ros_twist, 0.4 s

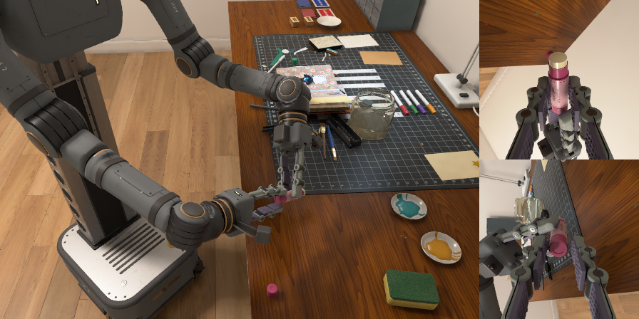R 623 87 139, 14 91 -38, 10 -40 -91, 29. L 624 142 127, 51 -66 -55, 79 12 60, 20. Camera 928 -361 755, -49 54 -68, 74 67 0

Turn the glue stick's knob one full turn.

right_twist: {linear: {x: -0.002, y: -0.010, z: 0.003}, angular: {x: 0.00, y: -0.03, z: 0.02}}
right_gripper: {position: 0.042}
left_twist: {linear: {x: 0.000, y: 0.000, z: 0.000}, angular: {x: 0.00, y: 0.00, z: 0.00}}
left_gripper: {position: 0.000}
